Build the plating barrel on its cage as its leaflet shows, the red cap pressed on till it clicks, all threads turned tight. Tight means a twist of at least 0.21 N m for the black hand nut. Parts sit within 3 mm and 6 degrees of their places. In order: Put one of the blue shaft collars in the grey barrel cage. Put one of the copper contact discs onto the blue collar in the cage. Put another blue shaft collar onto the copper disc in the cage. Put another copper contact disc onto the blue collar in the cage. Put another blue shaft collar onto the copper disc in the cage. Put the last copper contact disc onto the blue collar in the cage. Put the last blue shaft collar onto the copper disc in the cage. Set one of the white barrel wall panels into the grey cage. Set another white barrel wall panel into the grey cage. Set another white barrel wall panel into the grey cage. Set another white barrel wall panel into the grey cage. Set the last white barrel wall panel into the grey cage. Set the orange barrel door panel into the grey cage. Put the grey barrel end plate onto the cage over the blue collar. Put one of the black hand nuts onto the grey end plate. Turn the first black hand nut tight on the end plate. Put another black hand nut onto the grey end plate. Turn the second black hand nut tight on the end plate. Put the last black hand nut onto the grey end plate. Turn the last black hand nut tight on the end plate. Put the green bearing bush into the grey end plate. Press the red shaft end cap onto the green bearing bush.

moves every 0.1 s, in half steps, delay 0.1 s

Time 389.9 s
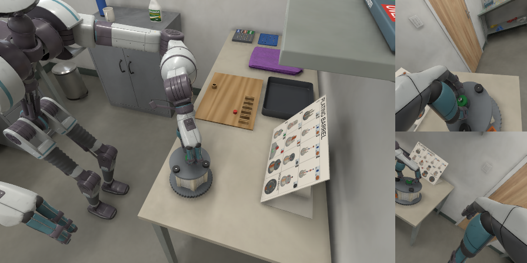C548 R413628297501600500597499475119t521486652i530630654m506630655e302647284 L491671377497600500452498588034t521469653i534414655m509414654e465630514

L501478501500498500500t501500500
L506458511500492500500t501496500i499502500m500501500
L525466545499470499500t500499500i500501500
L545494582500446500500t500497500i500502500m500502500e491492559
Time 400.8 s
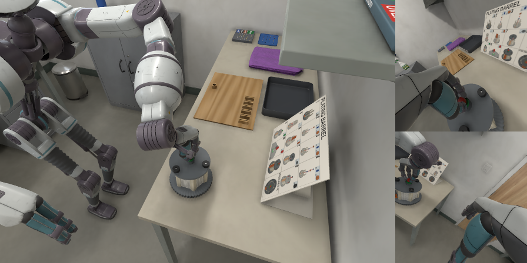C548 R413628297501600500597499475119t521486652i530630654m506630655e302647284 L491668376503600502459503409009t521457653i534427655m507427654e460580455

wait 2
L501500501
L500502500t503476491i498513495m500511495
L500502500t501491498i499504499m500504499
Lt500501500i500499500m500499500
hold
L500504500i500499500
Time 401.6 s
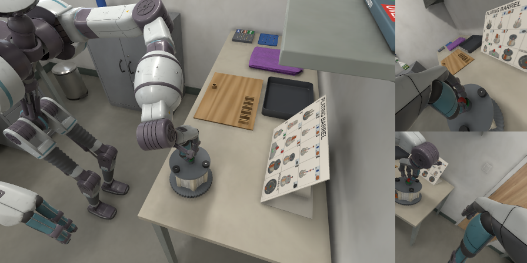C548 R413628297501600500597499475119t521486652i530630654m506630655e302647284 L491668376503600502459503409013t521459653i534426655m507426654e460580455

Lt500500499m500499500
Lt500502500i499497500m500497500
Lt500506500i499492500m500492500
Lt500507500i499491499m501491500
Lt500504500i500495499m502495500
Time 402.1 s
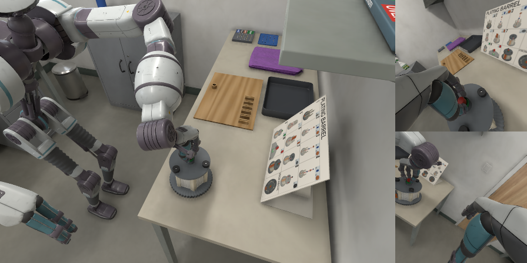C548 R413628297501600500597499475119t521486652i530630654m506630655e302647284 L491669376503600502459503409022t521463653i534421655m507420654e460580455

L500494500i500499500m502500500
L500470500i500501500
L500442500t500503500i500498500m500498500
L500408500t500507500i500494500m500493500e484432507
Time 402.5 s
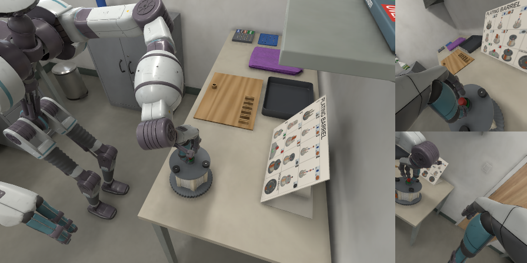C548 R413628297501600500597499475119t521486652i530630654m506630655e302647284 L491664376503600502459503409027t521466653i533418654m509418654e460577456

L500388500t500510500i500490500m500490500e473406501
L500398500t500511500i500489500m500489500e475420500
L497432500t500511500i500490500m500490500
L500470500
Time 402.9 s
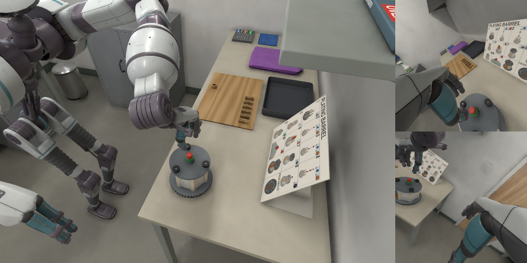C548 R413628297501600500597499475119t521486652i530630654m506630655e302647284 L491643376503600501459503409049t521477653i533407654m509407654e456562457

L506490500
hold
L500500500
hold
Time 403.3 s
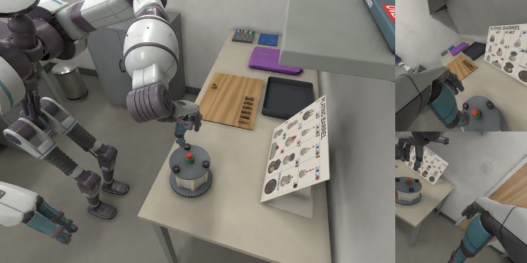C548 R413628297501600500597499475119t521486652i530630654m506630655e302647284 L492641376503600502459503409060t521482653i533402654m509402654e456561457

hold
L499500499
hold
hold
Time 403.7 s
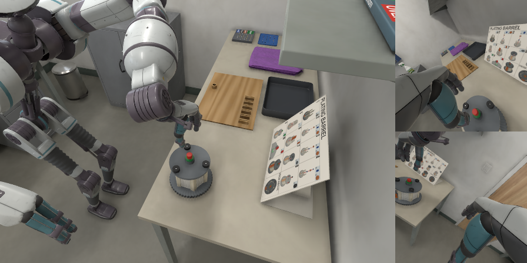C548 R413628297501600500597499475119t521486652i530630654m506630655e302647284 L491641376503600502459503409060t521482653i533402654m509402654e455561457

hold
hold
hold
hold
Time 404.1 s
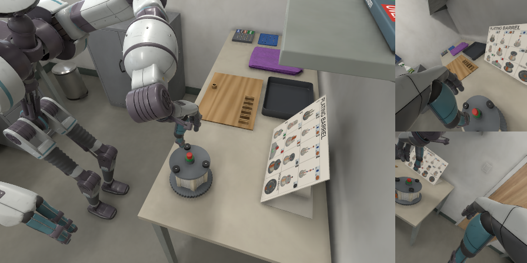C548 R413628297501600500597499475119t521486652i530630654m506630655e302647284 L491641376503600502459503409060t521482653i533402654m509402654e455561457

hold
hold
hold
hold
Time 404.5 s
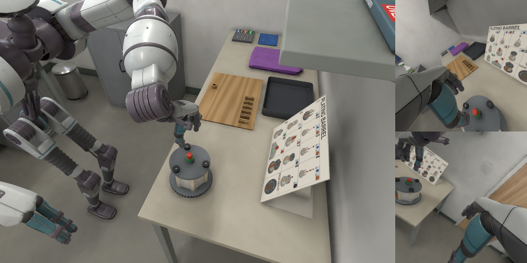C548 R413628297501600500597499475119t521486652i530630654m506630655e302647284 L491641376503600502459503409060t521482653i533402654m509402654e455561457

done
